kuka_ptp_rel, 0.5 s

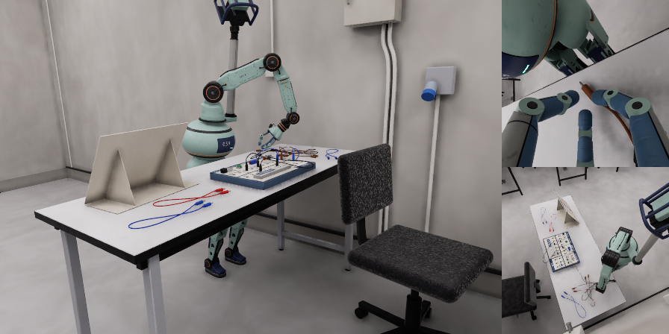R joints -41 54 106 -2 63 7, 171 197 788, -59 -47 -66, 52 40 -75, 19, tips 0 -17 147, 15 8 146, -15 9 147. Torso joints 277. Base. Camera 1510 -1540 1174, -62 75 -23, 78 63 -3

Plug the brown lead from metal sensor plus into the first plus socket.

PTP_REL {A1 0.25, A2 2.57, A3 -0.61, A4 -0.23, A5 -1.96, A6 -0.02}
GRIP(18.7)
SET_index({index_x -1.1, index_y 0.8, index_z 0.6})
